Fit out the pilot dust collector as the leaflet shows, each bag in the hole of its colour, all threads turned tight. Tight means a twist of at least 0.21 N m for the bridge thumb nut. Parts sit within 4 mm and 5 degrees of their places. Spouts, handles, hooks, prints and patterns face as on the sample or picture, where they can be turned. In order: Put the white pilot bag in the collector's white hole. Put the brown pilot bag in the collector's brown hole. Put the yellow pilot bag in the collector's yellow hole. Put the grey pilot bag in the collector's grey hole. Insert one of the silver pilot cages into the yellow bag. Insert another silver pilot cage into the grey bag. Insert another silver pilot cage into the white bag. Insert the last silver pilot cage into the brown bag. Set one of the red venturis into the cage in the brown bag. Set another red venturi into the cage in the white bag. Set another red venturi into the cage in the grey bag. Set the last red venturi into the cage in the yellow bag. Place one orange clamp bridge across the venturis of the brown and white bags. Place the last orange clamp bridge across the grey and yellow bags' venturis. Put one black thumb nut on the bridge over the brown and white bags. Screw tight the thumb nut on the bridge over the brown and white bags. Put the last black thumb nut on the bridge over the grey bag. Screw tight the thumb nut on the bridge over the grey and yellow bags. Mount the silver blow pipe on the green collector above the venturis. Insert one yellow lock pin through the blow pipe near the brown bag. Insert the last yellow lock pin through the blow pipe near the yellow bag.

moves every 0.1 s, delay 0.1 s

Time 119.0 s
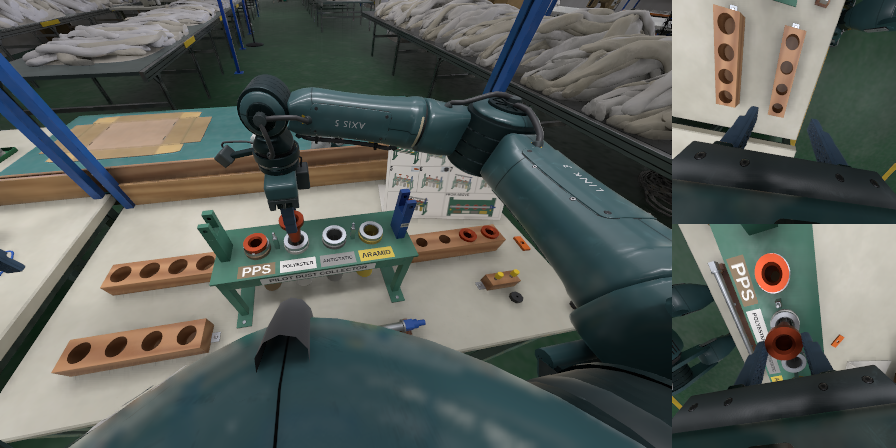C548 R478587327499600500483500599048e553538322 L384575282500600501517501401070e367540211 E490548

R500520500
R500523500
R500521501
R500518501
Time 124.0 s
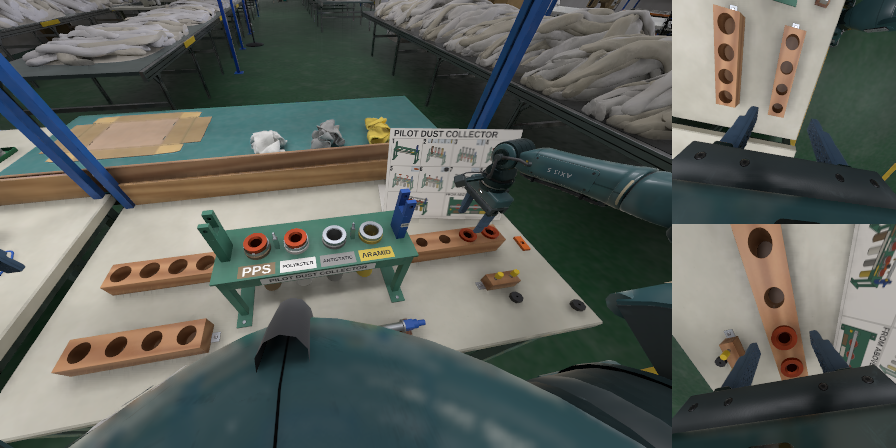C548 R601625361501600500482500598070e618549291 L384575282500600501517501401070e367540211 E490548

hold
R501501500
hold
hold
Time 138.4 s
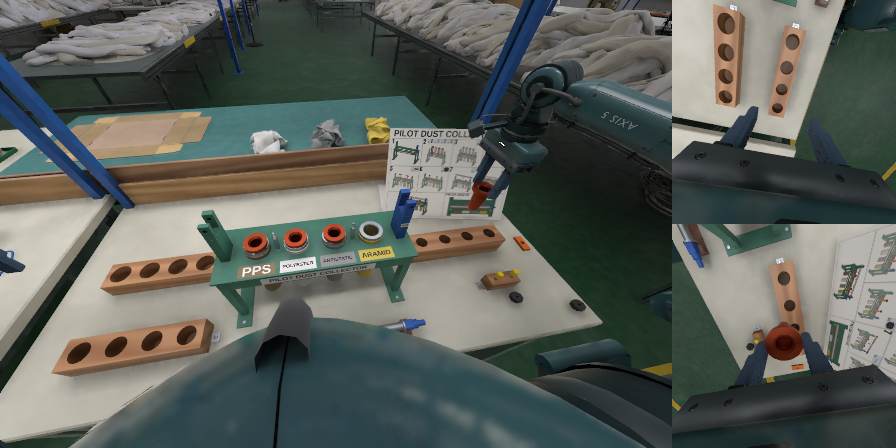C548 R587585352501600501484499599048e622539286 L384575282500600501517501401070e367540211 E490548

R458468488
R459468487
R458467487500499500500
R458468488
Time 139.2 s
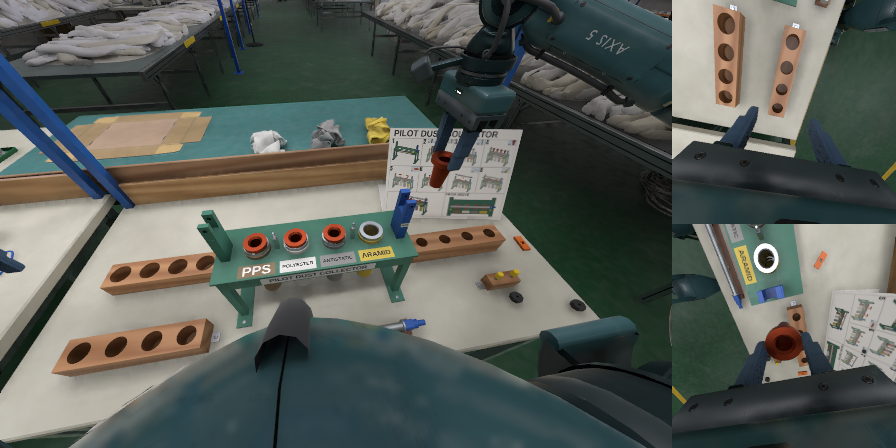C548 R550559342501600501483499599048e610527300 L384575282500600501517501401070e367540211 E490548

R451503487e472491520
R453517488
R460530490
R469539492
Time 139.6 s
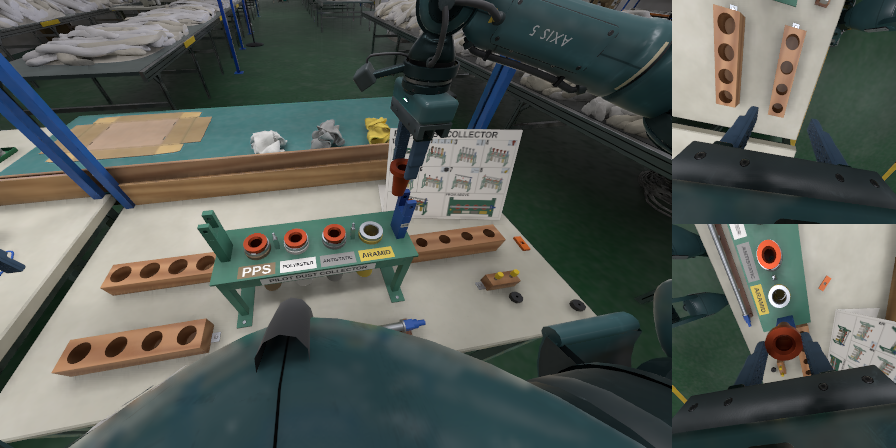C548 R530562337500600501483499599048e599523308 L384575282500600501517501401070e368540211 E490548

R479545495
R487542497500500500500
R494533499
R498520500
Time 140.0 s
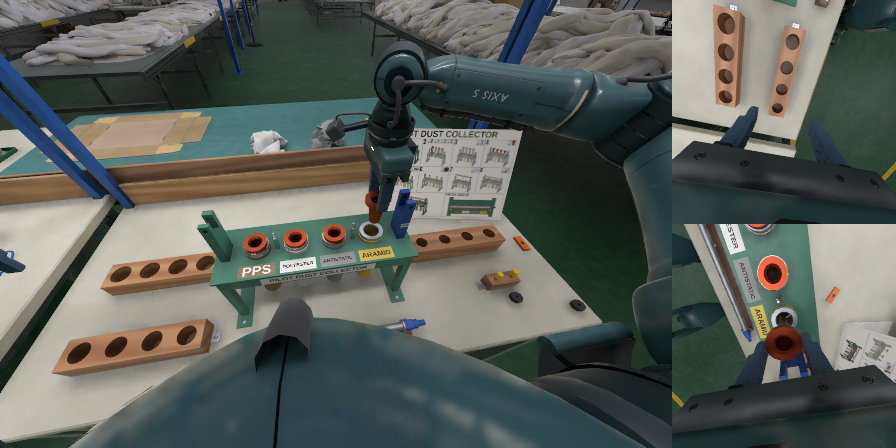C548 R521580334500600500483500599048e593529312 L384575282500600501517501401070e367540211 E490548

R500509500
hold
hold
R501505500
R501511500
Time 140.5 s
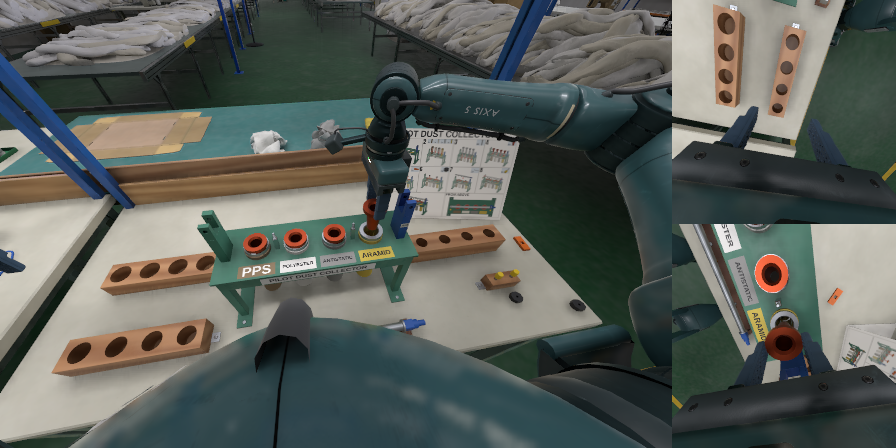C548 R521584334500600501483499599048e593532313 L384575282500600501517501401070e367540211 E490548

R500515500
R500517501500501501500
R500520500e500506500
R500522500500500500500
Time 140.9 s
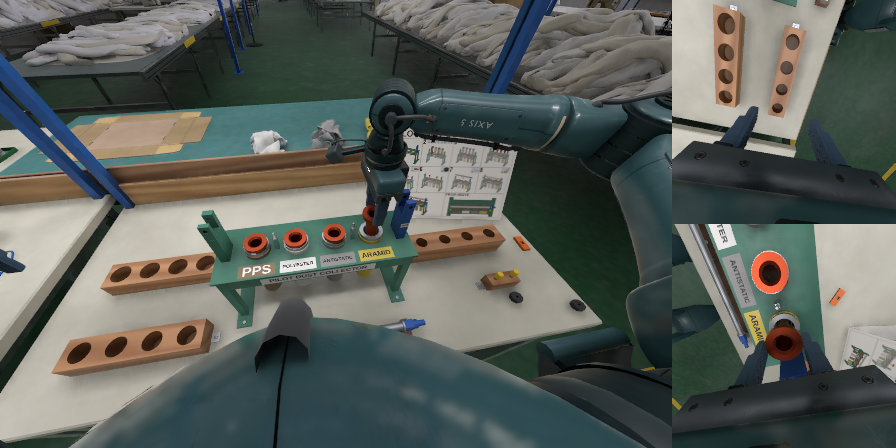C548 R521590334500600500483500599048e594535313 L384575282500600501517501401070e367540211 E490548

R500520500
R500518500
R500515500
R500513500
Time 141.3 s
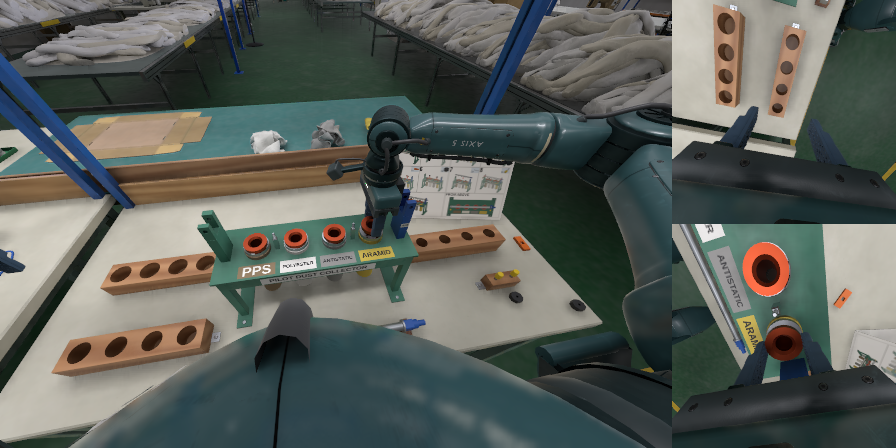C548 R522598334500600500483500599048e594538313 L384575282500600501517501401070e367540211 E490548

hold
R500502500
hold
hold
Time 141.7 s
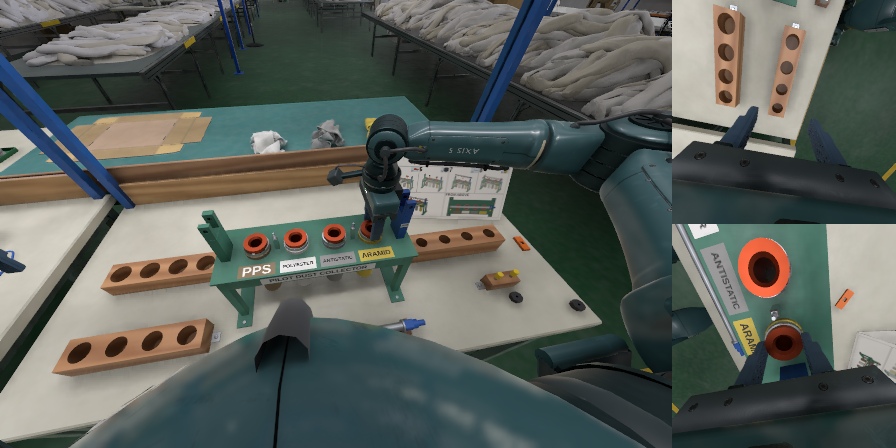C548 R521601334500600500483500599048e593539313 L384575282500600501517501401070e367540211 E490548

hold
R500500500
hold
hold
hold
R500500500500500500516
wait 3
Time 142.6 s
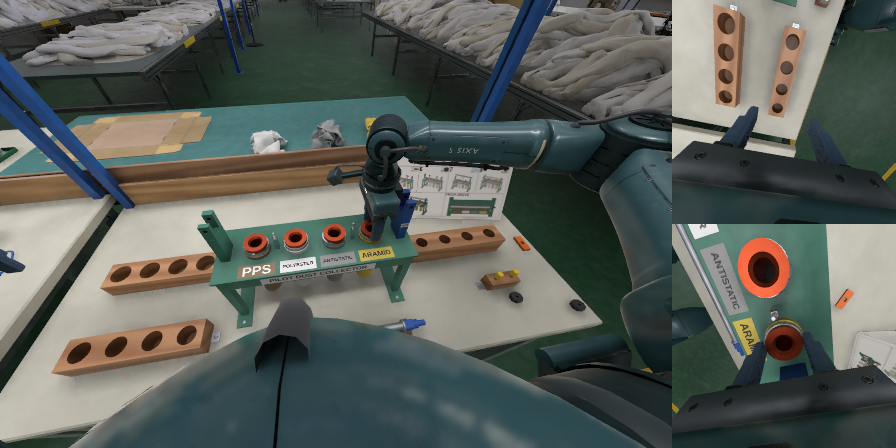C548 R521601334500600500483500599057e593539313 L384575282500600501517501401070e367540211 E490548

hold
hold
R500497500
R500488500
R498477499
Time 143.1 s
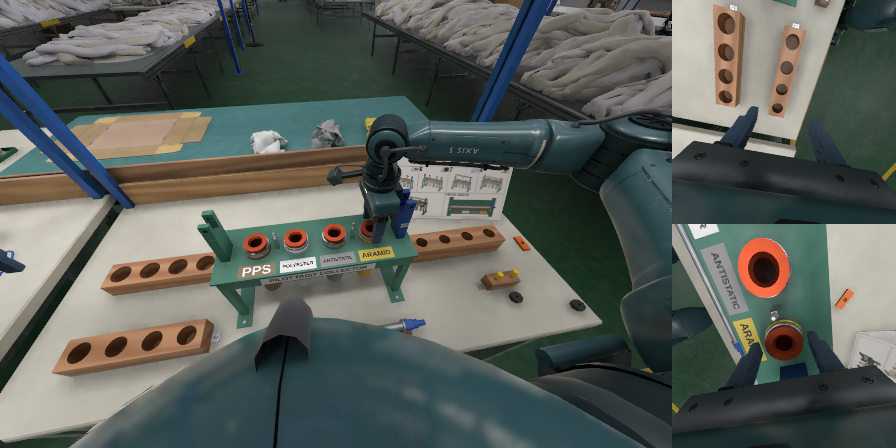C548 R521601334500600500483500599064e593539313 L384575282500600501517501401070e367540211 E490548

R494464499
R488454498
R482451497
R477452496
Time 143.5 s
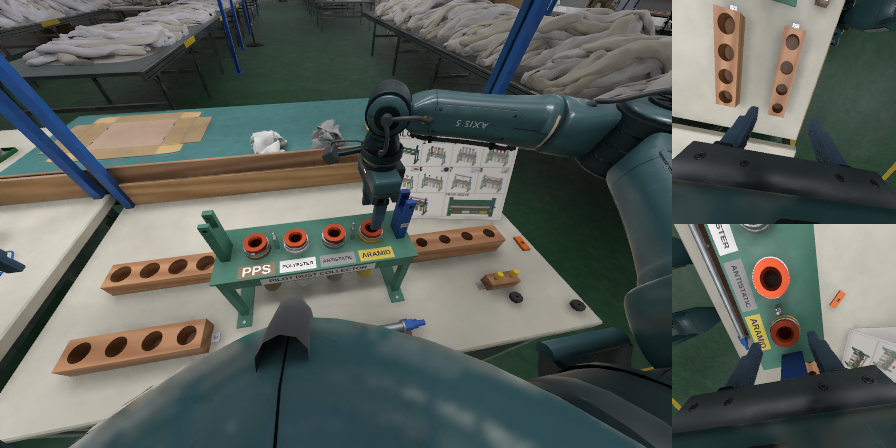C548 R519586334500600501483499599064e591533314 L384575282500600501517501401070e367540211 E490548

R475452496
R476453496
R477454496e474474503
R479459496e477473500
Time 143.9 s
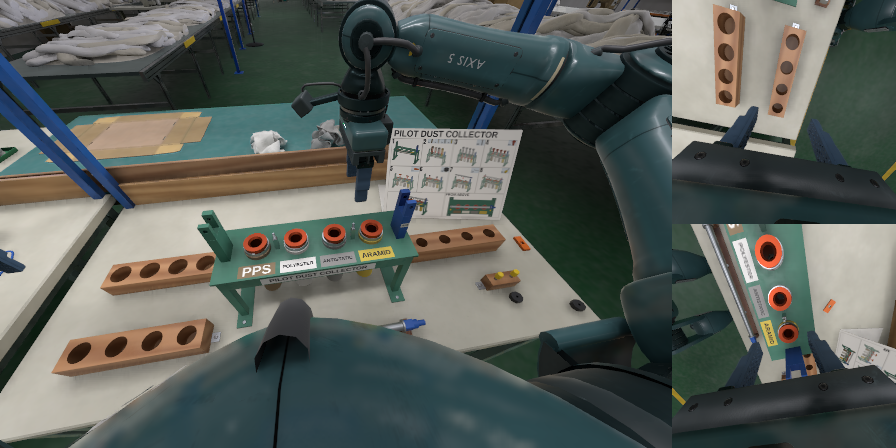C548 R509566333500600500484499599064e581523316 L384575282500600501517501401070e367540211 E490548

R484470497e483474497
R490482498e490479496
R496492499
R499498500
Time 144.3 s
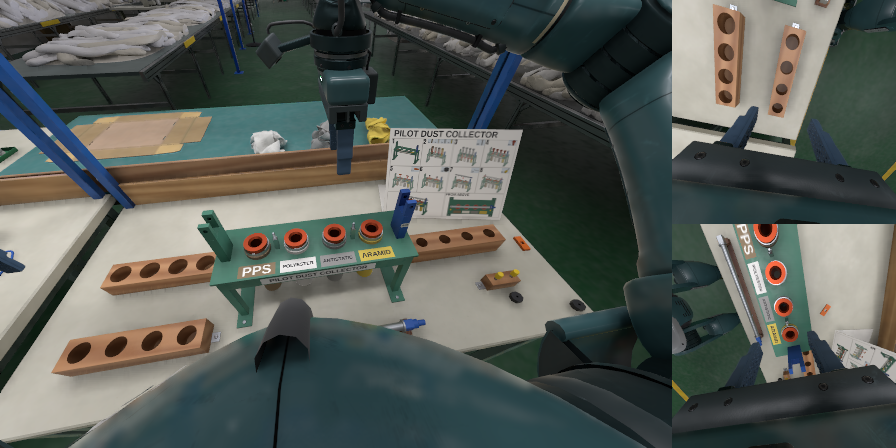C548 R502552331500600500484500599064e574513316 L384575282500600501517501401070e368540211 E490548

hold
hold
B500499500
B500493500
B501485500
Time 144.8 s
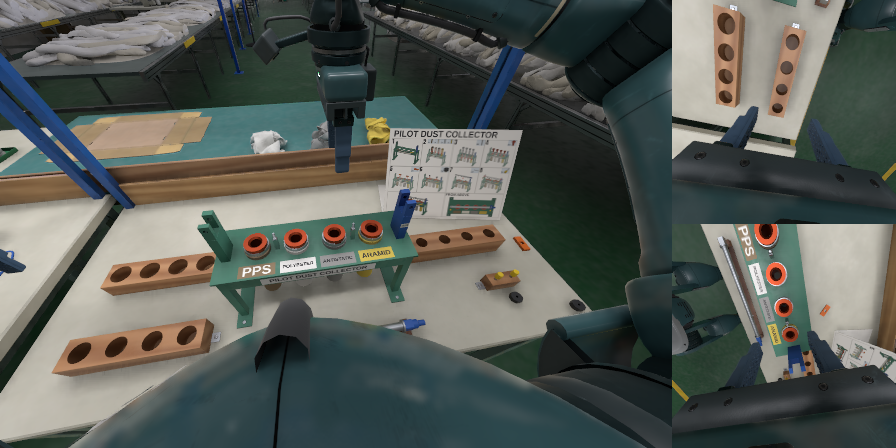C548 R502552331500600500484500599064e574512315 L384576282500600501517501401070e368540211 E490548

B501477500
B501472500
B501470500
B501471500
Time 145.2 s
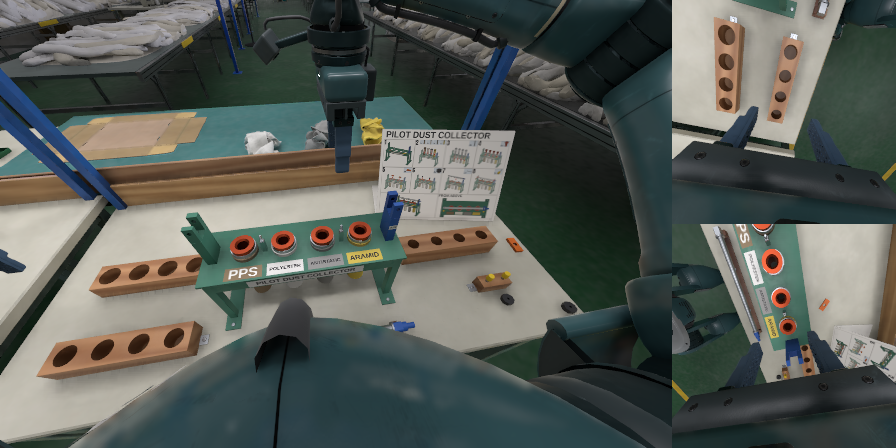C548 R502552331500600500484500599064e574512315 L384575282500600501517501401070e367540211 E490548

B501475500
B500483500
B500492500
hold
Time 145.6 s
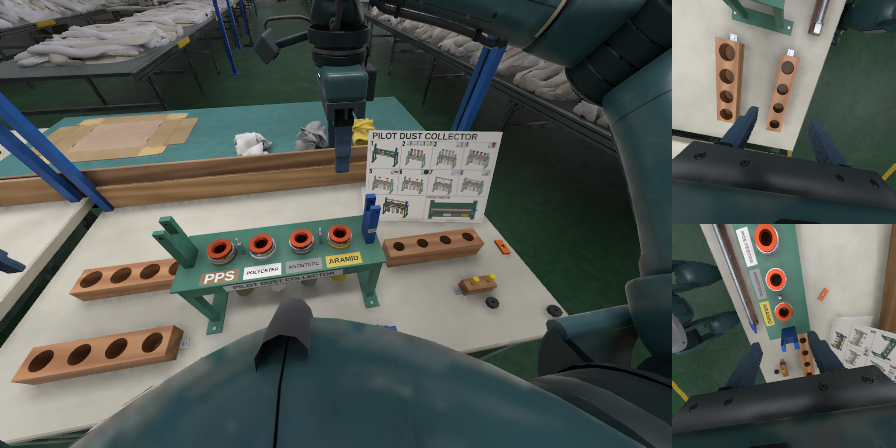C548 R501552331499600500484500599064e573512315 L383575282500600501517501401070e367540211 E490548

hold
hold
hold
hold
